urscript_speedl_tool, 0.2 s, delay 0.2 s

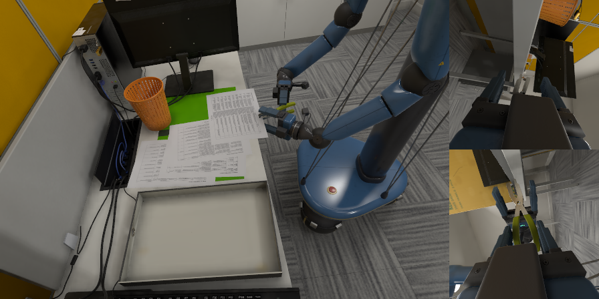R 155 693 772, -20 1 -98, 1 100 1, 53. L 72 683 714, -82 3 57, -2 -100 2, 76. Base. Camera 1436, -9 76 64, 99 11 0

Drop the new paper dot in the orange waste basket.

speedl(in_tool([0.000, 0.000, 0.000, 0.03, 0.00, 0.02]), a=5) # right
rq_move(87) # right
speedl(in_tool([0.010, 0.002, -0.071, 0.06, 0.22, -0.01]), a=5) # left
rq_move(49) # left
set_base([0.000, 0.000, 0.00])
